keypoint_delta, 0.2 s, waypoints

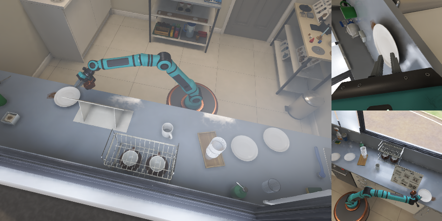R -640 1265 959, -66 53 -53, 41 85 33, 20. Base. Camera 1329, 5 86 51, 100 -6 0

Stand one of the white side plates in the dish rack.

R516514502 B500500500
